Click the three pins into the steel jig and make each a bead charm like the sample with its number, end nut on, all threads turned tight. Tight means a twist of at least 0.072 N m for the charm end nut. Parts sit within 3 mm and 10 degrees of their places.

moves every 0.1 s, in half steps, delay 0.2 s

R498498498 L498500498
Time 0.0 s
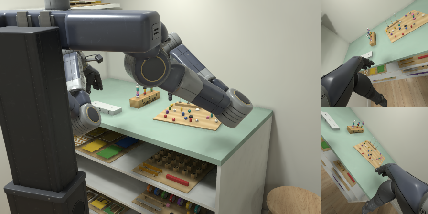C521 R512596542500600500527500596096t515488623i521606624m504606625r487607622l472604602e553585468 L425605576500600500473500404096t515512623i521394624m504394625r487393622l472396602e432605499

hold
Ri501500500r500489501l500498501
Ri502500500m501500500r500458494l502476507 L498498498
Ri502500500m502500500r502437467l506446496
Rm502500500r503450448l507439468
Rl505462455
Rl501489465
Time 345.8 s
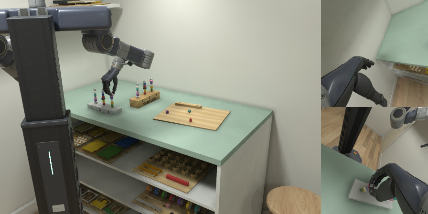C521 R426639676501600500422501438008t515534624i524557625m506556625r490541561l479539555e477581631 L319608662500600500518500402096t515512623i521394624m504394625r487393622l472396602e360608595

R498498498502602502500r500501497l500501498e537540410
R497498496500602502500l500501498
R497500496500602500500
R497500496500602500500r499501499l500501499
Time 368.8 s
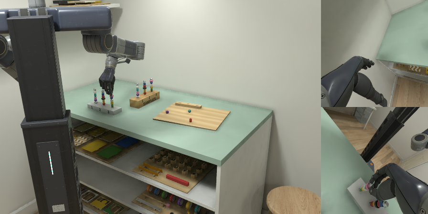C521 R425639677501600500474500403005t515535624i524559626m506551624r490540561l479540555e467573641 L319608662500600500518500402096t515512623i521394624m504394625r487393622l472396602e360609595

R500500498502506502500t503516495i497487495m499498499l500500498
R500500498502526502500t503516494m499498499l500501498
R500500498500544502500t504517494i497486494m500497499r499501498
R500500498500550502500t505519493i497485494m500497499e531510477
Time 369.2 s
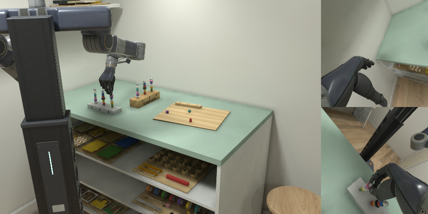C521 R425639677500600501469501405002t514537624i524558626m506549623r490541558l479540552e468573641 L319608662500600500518500402096t515512623i521394624m504394625r487393622l472396602e360609595

R500500500500552500500t506520493i497484494r499501499
R502500498500552500500t506521492i496483493r500501500
R500500498500552500500t507516494i496485494m500497498
R500500498500554500500t508518493i495483493m500496497e535516462
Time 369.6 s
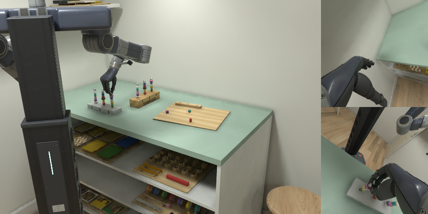C521 R425639677500600500436500424000t512538623i526558626m506547622r490542556l478541551e475575636 L319608662500600500518500402096t515512623i521394624m504394625r487393622l472396602e360608595

R500500498500554502500t509518493i495482493r500501499
R502498498500552502500m499496498
R502498498500552500500t510518493l500501499
R500498498502552500500e528512457
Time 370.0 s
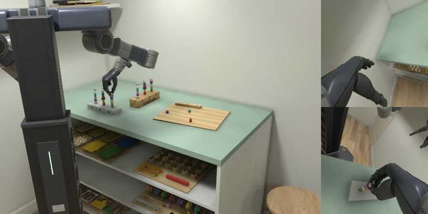C521 R425639677500600500410500456000t512539623i526557626m506547622r490543556l478541551e483580627 L319608662500600500518500402096t515512623i521394624m504394625r487393622l472396602e360609595

R499500496502546500500t503516494i497493497m500496498
R501500496500528500500t501515493i497494497m500495497
hold
Ri498492497m500494497
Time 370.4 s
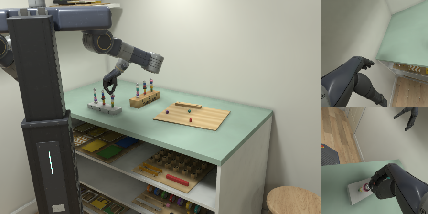C521 R425639677500600501400500490000t516544622i524551624m505547623r490543556l478542551e489583617 L319608662500600500518500402096t515512623i521394624m504394625r487393622l472396602e360608595

Rt502514494
hold
R501498496t501505498i499499499m499501500r500499502l500499501
Rt499489502i501511501m500513502r500497506l501499504
Rt499480503i501513501m501516502r500498507l501498508
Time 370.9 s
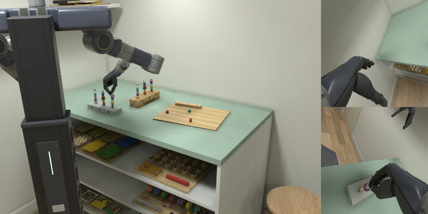C521 R425639677499600501400499492000t516545622i523552624m507548623r490543556l478542551e489584616 L319608662500600500518500402096t515512623i521394624m504394625r487393622l472396602e360608595

Rt499478503i501511500m500519502r500499505l501498504
Rt501481502i500510500l500499502
Rt500492500r500500502l500500502
Rt500499500m500502500r500500502l500500502
